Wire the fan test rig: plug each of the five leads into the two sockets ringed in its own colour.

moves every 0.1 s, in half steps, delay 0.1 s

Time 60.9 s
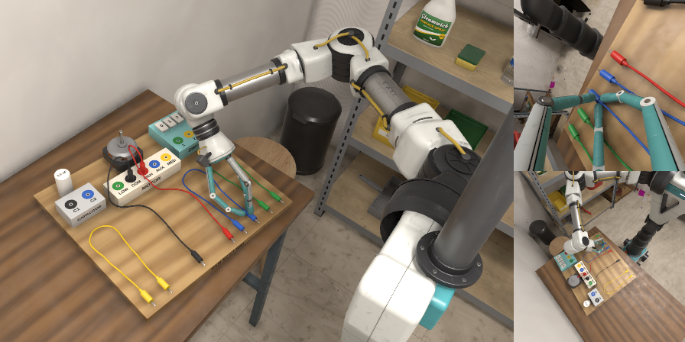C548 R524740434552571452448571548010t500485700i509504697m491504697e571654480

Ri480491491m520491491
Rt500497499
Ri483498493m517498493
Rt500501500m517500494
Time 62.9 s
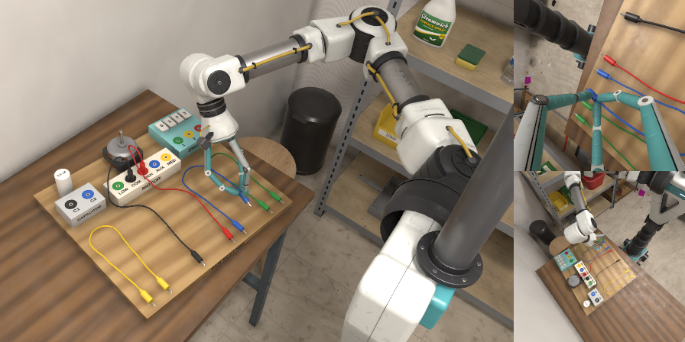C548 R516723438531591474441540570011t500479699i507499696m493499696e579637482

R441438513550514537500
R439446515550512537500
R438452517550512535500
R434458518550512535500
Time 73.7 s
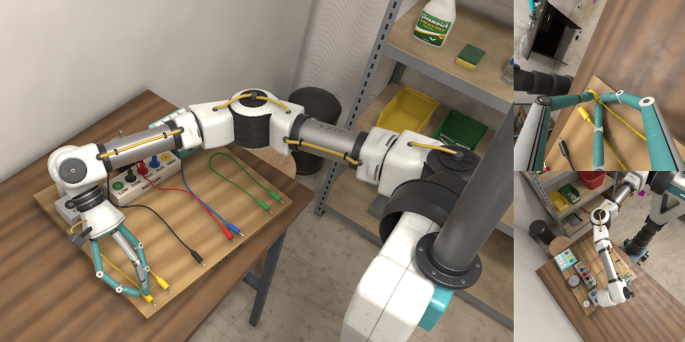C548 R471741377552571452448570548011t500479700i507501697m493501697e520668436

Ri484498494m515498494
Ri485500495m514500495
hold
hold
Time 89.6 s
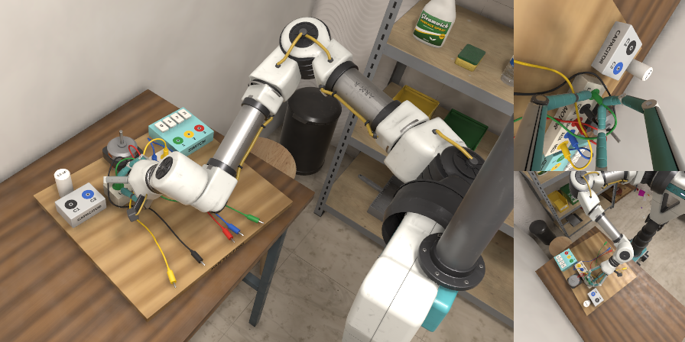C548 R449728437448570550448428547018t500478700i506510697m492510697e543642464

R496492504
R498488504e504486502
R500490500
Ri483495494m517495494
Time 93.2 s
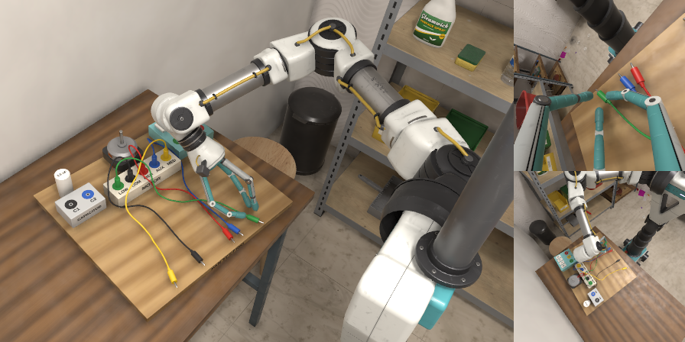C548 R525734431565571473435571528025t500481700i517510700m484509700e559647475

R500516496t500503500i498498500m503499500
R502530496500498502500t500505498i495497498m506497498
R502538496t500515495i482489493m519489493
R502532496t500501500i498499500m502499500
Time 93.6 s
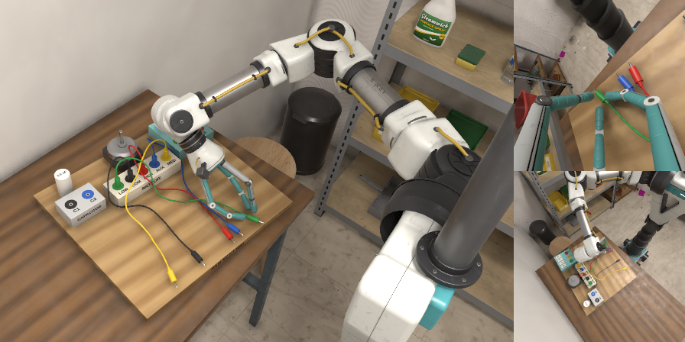C548 R525737431565571473435571527015t500486698i512507698m489507698e558649475

R502520498500500500500t500508498i490495497m510494497
Rt500494503i507506504m492506504
R502504498t500495502i507507504m492507503
Rt500495502i507508504m491508503
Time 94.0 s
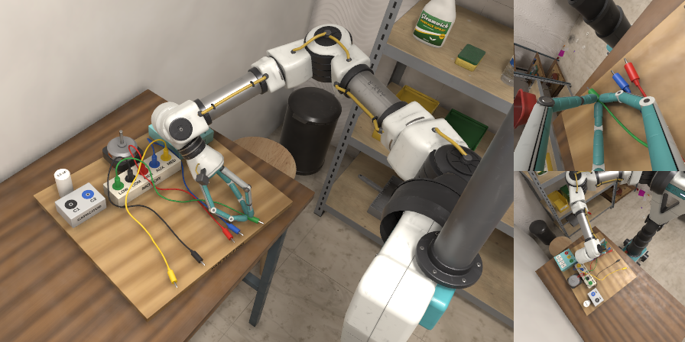C548 R525740431565571473435571527008t500488699i510503698m492503698e558651474

Rt500497501i507508503m491509503
Ri508509504m490510504
Rt500501500i509510504m490510504
Rt500494499i486494494m516493492
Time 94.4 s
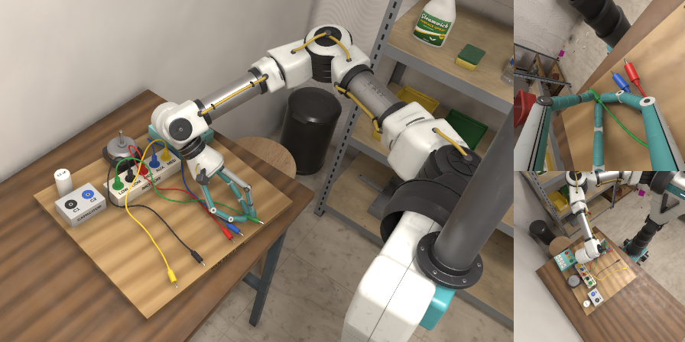C548 R525740431565571473435571527011t500484700i509503698m491503698e558651474

Ri479491491m521491491
Rm519492492
Ri482497493m517497494
Ri482500493m517499494
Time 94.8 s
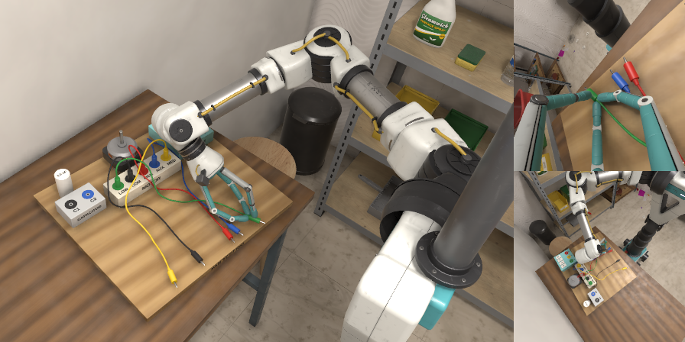C548 R525741431565571473435571527012t500478699i507498696m493498696e558651474

hold
hold
hold
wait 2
R498472500500500502500
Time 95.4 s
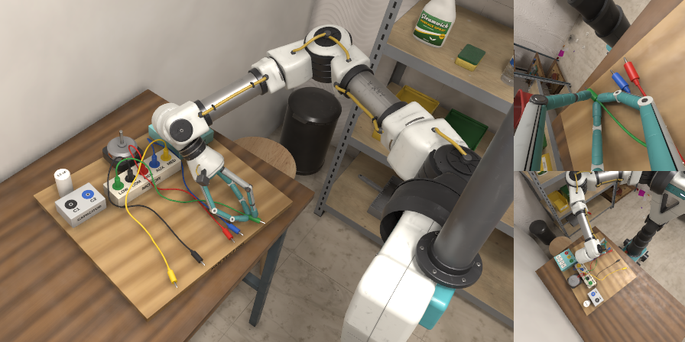C548 R525741431565571473435571527012t500477699i507499696m493499696e558651474

R493446507503500508500
R486422516507498525500e544442519
R481414524513496543500e574428528
R476414533516496555500e588430528
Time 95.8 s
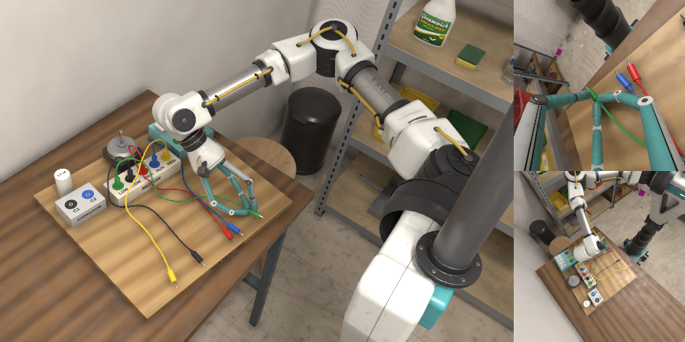C548 R522731434556580476426561529011t500477699i507499696m493499696e565643477

R470418540518496556500
R465426544519496558500
R461434549519496558500
R459440551519494558500
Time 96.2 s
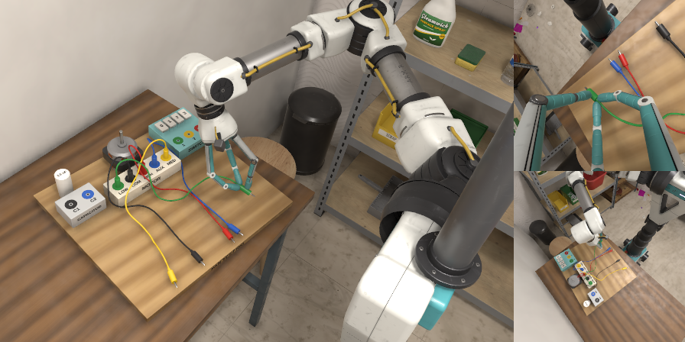C548 R515720441529595486411532532011t500477699i507499696m493499696e582634482

R458446553519494558500
R454452556519496558500
R454458557519496558500e598514511
R452464558519496560500
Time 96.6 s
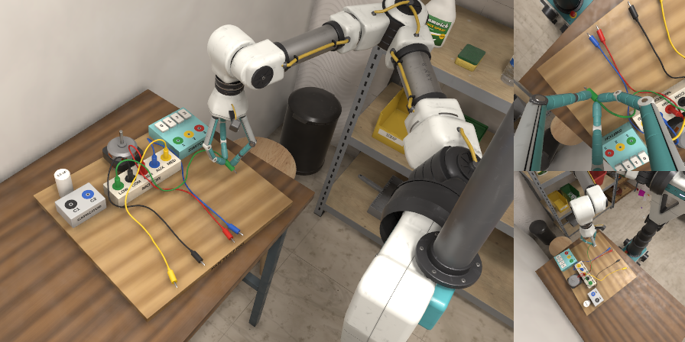C548 R505711452494600498405495531011t500477699i507499696m493499696e598634484

R452468560519494560500
R451478562519494560500
R449486564519496558500
R447496564519496560500
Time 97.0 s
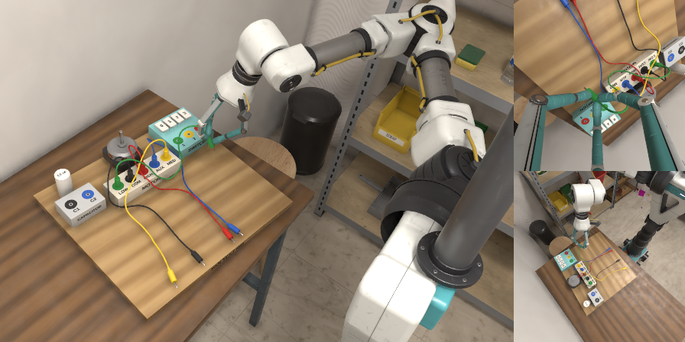C548 R494706464459591508413458525011t500477699i507499696m493499696e613641485

R447508564519496558500
R449532562516496549500
R450554556512496535500e518544498
R460568541
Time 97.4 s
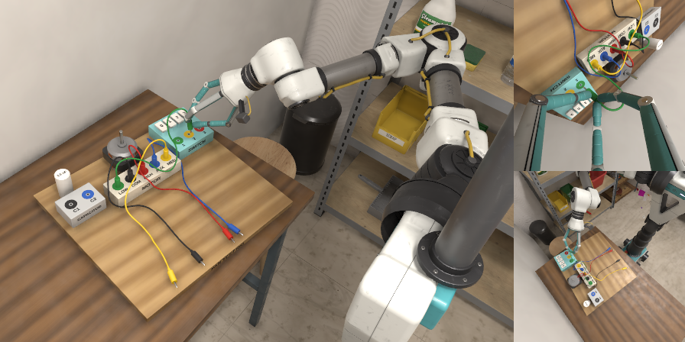C548 R482709478431571515431429517011t500477699i507499696m493499696e621651484

R474566523
R491546507
hold
R500504498500500502500
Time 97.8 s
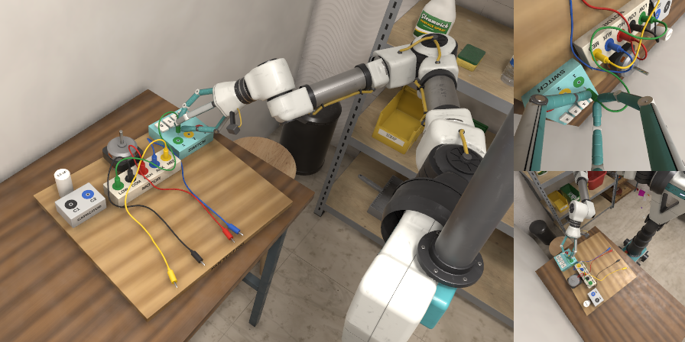C548 R478718481429568516434427516011t500477699i507499696m493499696e619654484

hold
hold
R502504498502500502500
R504512496502500504500
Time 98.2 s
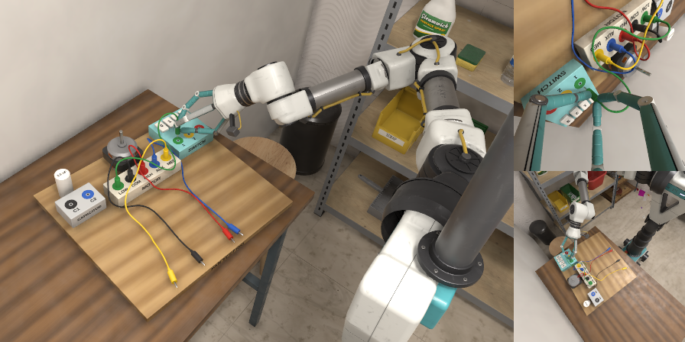C548 R478719481428568516434426515011t500477699i507499696m493499696e619655484

R504516496
R504514496
R502512496
R504514496
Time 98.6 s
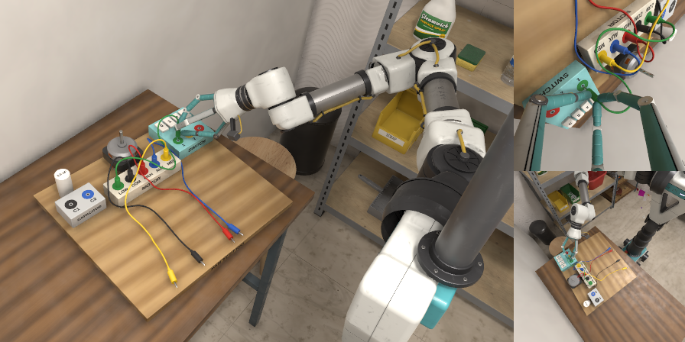C548 R478721481427566516435425515011t500477699i507499696m493499696e620657484

R504518496
R506520497
R506522497
R508524497
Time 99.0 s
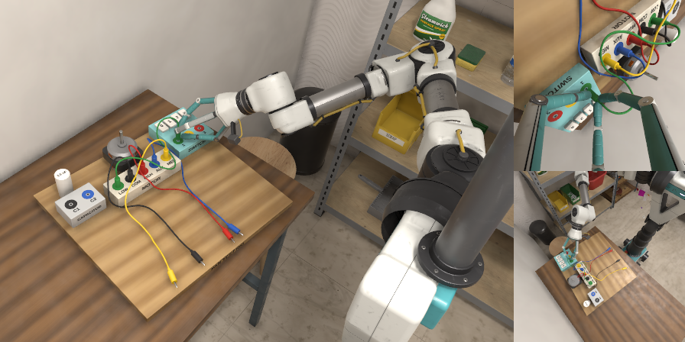C548 R479724481427566516436425515012t500477699i507501696m493501696e620658484

R508526495
R506528495
R506528497
R506526497
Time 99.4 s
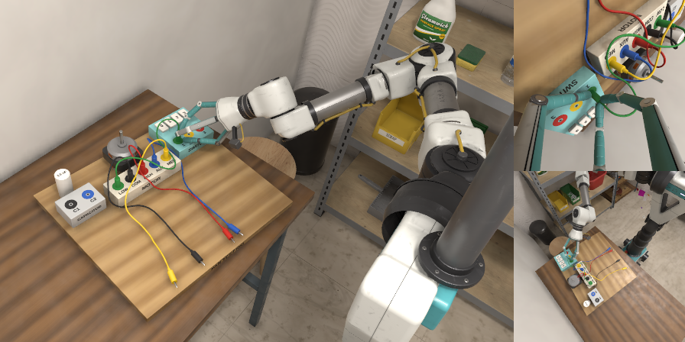C548 R480727481426565517436424514014t500477699i507506697m493505697e621659484

R506528497
Ri482490492m517489492
R500512498i483490493m518489493
R496500500t500500501
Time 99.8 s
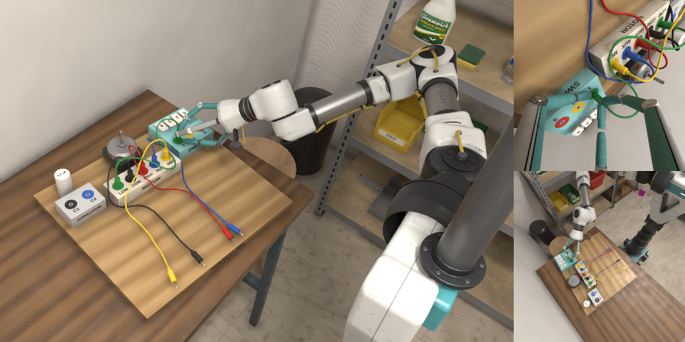C548 R480728481426565517437424514017t500478699i506509697m493509697e621660484

R494492501
R494488499i482492492m517491493
R498490496
hold
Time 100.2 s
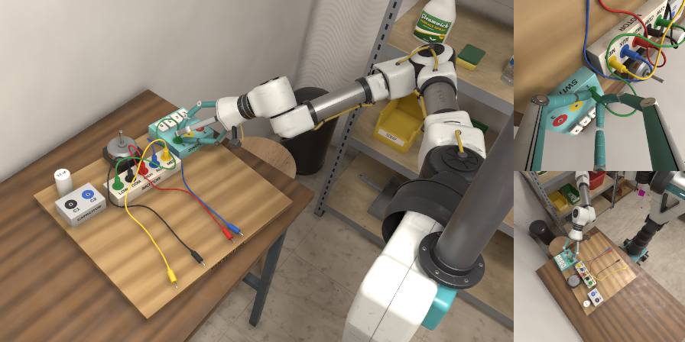C548 R479726481427566516436425515012t500478700i507503696m494503697e620659484

hold
hold
hold
hold
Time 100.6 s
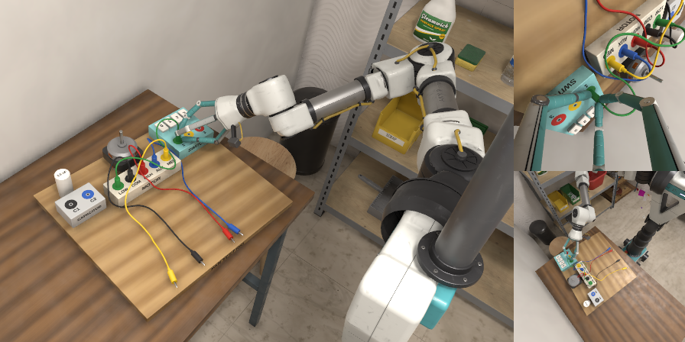C548 R479726481427566516435425515012t500478700i507503696m493502697e620659484

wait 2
R504492496t500503499i512508504m488508503
R504490496i514510505m486510504
R506484495i514510505m486510504
R509478493i503502501m497502501
R512460483498502498500i497498498m503498499e512478499
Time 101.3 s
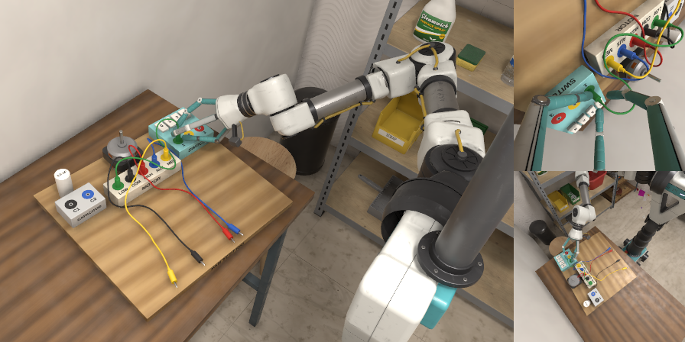C548 R480724481427566516435425515032t500480699i520512701m479512701e621658484

R512442466495504492500i496497498
R509434441484510480500
R505438417474518467500
R501450399467522455500
